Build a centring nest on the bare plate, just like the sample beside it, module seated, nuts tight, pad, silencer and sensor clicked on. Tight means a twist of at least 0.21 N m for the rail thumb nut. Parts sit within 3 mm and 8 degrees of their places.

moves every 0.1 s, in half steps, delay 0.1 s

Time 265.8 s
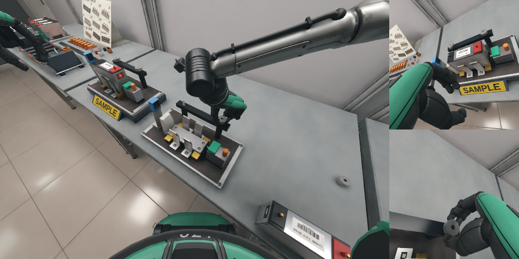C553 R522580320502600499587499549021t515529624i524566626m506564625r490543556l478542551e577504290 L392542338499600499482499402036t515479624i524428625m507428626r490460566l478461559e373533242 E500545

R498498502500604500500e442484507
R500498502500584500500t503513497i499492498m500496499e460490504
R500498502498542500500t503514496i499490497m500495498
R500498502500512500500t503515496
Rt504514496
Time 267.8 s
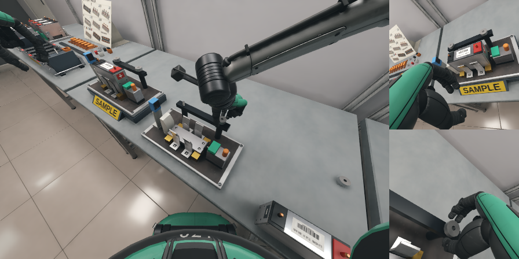C553 R522580321504600500553498585036t515522624i523572626m506572625r490540565l479538558e579493282 L392542338500600499482499402036t515479624i524428625m507428626r490460566l478461559e373533242 E500545

R500500498500394504500l500500501
R500500496500394504500e615566444
R502500498502400504500e603578445
R504500502502410504500
R502500500500416502500
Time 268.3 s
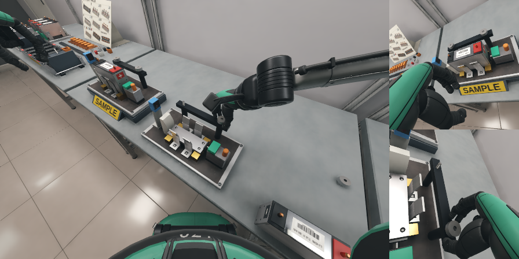C553 R522580320502600503460498592036t515522624i523572626m506572625r490540566l478539559e606503270 L392542338499600499482499402036t515479624i524428625m507428626r490460566l478461559e373533242 E500545

R502500500500422502500
R502498502500428504500e521536487
R502498504498430504500e522556499
R502500502498426504500e513570513
R504502502500422502500e501570522
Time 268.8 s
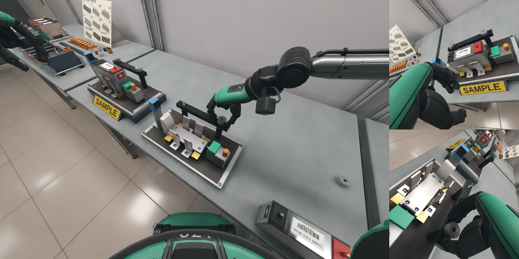C553 R522580320500600503410499543036t515522624i523572626m506572625r490540566l478539559e615514265 L392542338499600499482499402036t515479624i524428625m507428626r490460566l478461559e373533242 E500545

R502502500500416502500
R500500500500406502500
R500500502500396502500
R500500502500392500500e437508571
R500500502500392500500
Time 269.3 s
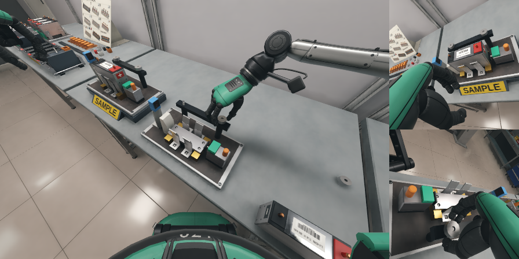C553 R523580320497600502409498459036t515522624i523572626m506572625r490540566l478539559e609526275 L392542338499600499482499402036t515479624i524428625m507428626r490460566l478461559e373533242 E500545

R500498502500394500500
R500502500500394498500e419498560
R500500502500394498500e416486552
R500498502500394498500e418484544
R498498500502392498500e424476534
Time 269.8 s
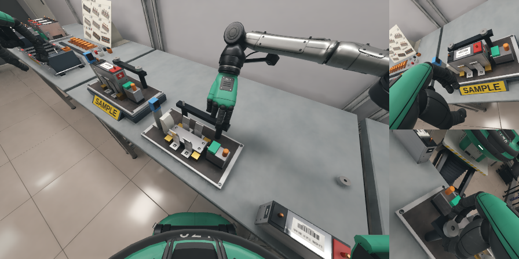C553 R522580320496600499485498401036t515522624i523572626m506572625r490540566l478539559e588527291 L392542338499600499482499402036t515479624i524428625m507428626r490460566l478461559e373533242 E500545

R498498500502406498500e435460521
R500500500500446496500
R502500500
hold
hold
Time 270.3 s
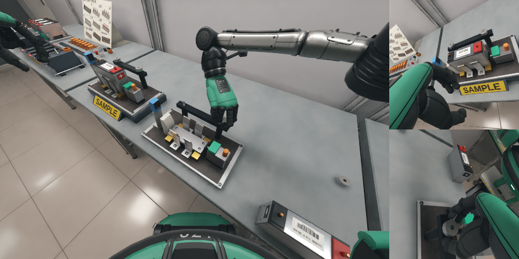C552 R522581320498600497539498408036t515522624i523572626m506572625r490540566l478539559e576521295 L392543338499600499482499402036t515479624i524428625m507428626r490460566l478461559e373533242 E500545

hold
R500498500t500501500i500498500m501499500
Rt500505500i500494500m501495500
Ri500494500m500495500
Rt500504500i500494500m500494500
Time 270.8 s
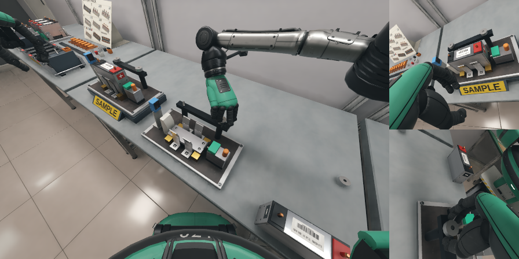C553 R522580321499600497538498408030t515524624i523568626m507569626r490540566l478539559e575521295 L392542338499600499482499402036t515479624i524428625m507428626r490460566l478461559e373533242 E500545

Rt500504500m500495500
Rt500503499i500497499m500498499
Rt501509498i499494498m500497498r500500498l501501499
Rt502515495i499492497m499494497r500500497l501501497
Rt502516495i499491497
R500500500502530500500t502516496i499490498m500494498r500500497l501500497e514498495
R500498498502572500500m500494498r500500497
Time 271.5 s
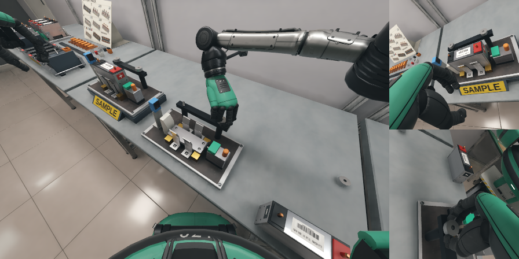C553 R522581321499600497538498408022t515528624i524565625m506564624r490540563l479540557e575521295 L392542338499600499482499402036t515479624i524428625m507428626r490460566l478461559e373533242 E500545

R502498498500596500500i498490497l500500498e557502477
R502500498498600500500r500500497l500500498
R500500498498602500500e574498458
R500500498500602502500t503514496i499492498m500496499r500501497l500501498
R500498496500602502500
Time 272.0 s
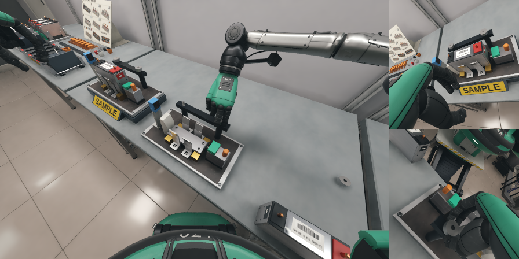C553 R522581320498600499458499409021t514528624i524564625m506563624r490540559l479540553e590521289 L392542338499600499482499402036t515479624i524428625m507428626r490460566l478461559e373533242 E500545

R500500496500602500500e573492436
R500500496500602500500t503515496r500501498l500501499
R498500496500602500500e555480433 Le500502500
R498500496500596500500t503514497m500497499r500501499l500501499
R498500496500588500500i499493498r500502499e530468449
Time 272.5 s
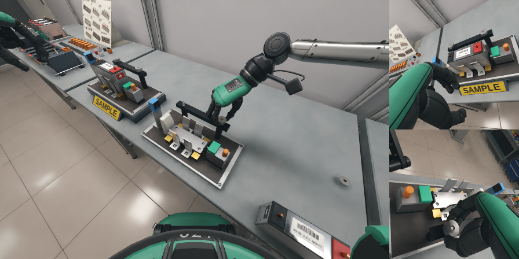C553 R522581321499600502402499482021t514527624i524564625m506563625r490541556l478541551e609519273 L392542338500600499482499402036t515479624i524428625m507428626r490460566l478461559e373533242 E500545

R498500496500582500500t504513497
R498500496500576500500i499494498
R498500496500570500500t505512497m500498499e497468484
R498500496500568498500t505511497e500492496
R496502496500572496500e501518512
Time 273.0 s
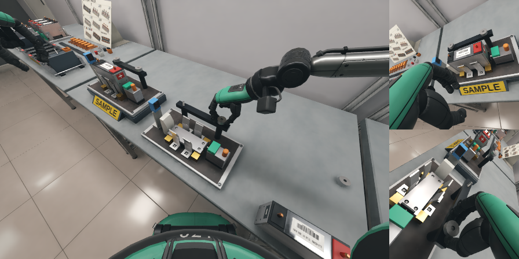C553 R523580321500600503416498555022t513527624i524564625m506564625r490543556l478542551e613510264 L392542338499600499482499402036t515479624i524428625m507428626r490460566l478461559e373533242 E500545

R496500496500576498500t505513497i498493498m500496499e491528526
R498500498500586498500t506516496i498491498m500495499
R498500498500596496500t506517495i498491497m500494498
R496500498500600494500t505516496i499490497
R496500500500602494500t504515496m500495498e410470576
